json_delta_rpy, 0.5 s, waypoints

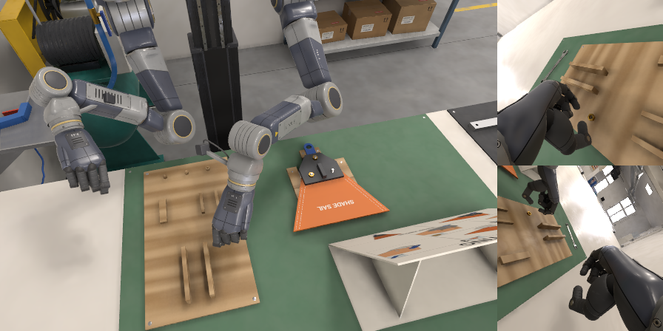R 458 -335 136, 38 -12 -92, 82 51 26, 10, tips 18 29 106, 18 65 108, 6 43 74, -10 40 66, -21 39 59. L 569 -73 31, -1 0 -100, -83 56 1, 12, tips 17 -28 106, 18 -66 107, 6 -43 74, -10 -40 66, -22 -39 60. Base. Camera 909 -79 699, -61 11 -78, 22 98 -3

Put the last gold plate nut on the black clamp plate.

{"right": {"position": {"x": 0.0, "y": -0.1, "z": 0.0}, "rotation": {"roll": 0.1, "pitch": 0.0, "yaw": 0.0}, "thumb": {"thumb_x": -0.1, "thumb_y": 0.3, "thumb_z": 0.7}, "index": {"index_x": 0.0, "index_y": -0.3, "index_z": 0.0}, "middle": {"middle_x": 0.0, "middle_y": 0.1, "middle_z": -0.2}, "ring": {"ring_x": -0.1, "ring_y": 0.1, "ring_z": -0.7}, "little": {"little_x": 0.3, "little_y": -0.1, "little_z": 0.0}}, "left": {"position": {"x": -0.8, "y": -2.7, "z": -27.3}, "rotation": {"roll": -0.2, "pitch": 0.0, "yaw": 33.3}, "thumb": {"thumb_x": 0.0, "thumb_y": 0.2, "thumb_z": 0.0}, "index": {"index_x": 0.0, "index_y": 0.0, "index_z": -0.1}, "middle": {"middle_x": -0.1, "middle_y": -0.1, "middle_z": 0.8}, "ring": {"ring_x": -0.1, "ring_y": -0.1, "ring_z": 0.1}, "little": {"little_x": 0.3, "little_y": -0.1, "little_z": 0.0}}}
